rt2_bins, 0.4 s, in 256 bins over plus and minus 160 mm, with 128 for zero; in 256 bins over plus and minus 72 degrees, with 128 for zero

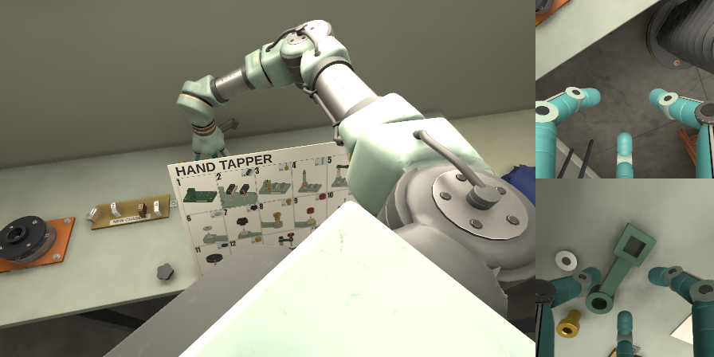R 554 -255 47, 0 0 -100, -84 54 0, 58, tips 0 -37 147, 32 18 147, -32 19 146. L 376 287 319, 0 0 -100, -51 -86 0, 59, tips 0 37 146, 32 -18 147, -33 -19 147. Base. Head -42 54. Camera 81 -48 652, 43 -39 -81, -67 -74 0

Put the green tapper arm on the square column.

0 130 130 109 128 128 128 151 128 128 128 128 128 128 128 128 128 128 128 128 128 128 128 149 128 128 128 128 128 128 128 128 128 128 128 128 128 128
